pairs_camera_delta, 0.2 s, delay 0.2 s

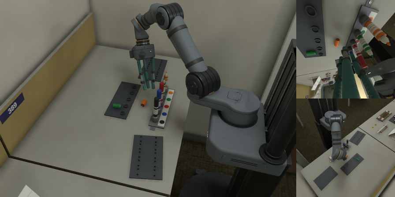R 2 -59 1356, 13 97 21, 79 -23 56, 33. Base. Camera 1705, 3 -75 -66

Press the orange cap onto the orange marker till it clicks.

position x=-8 y=+15 z=+25 rotation rx=-8.8 ry=-28.6 rz=+11.3
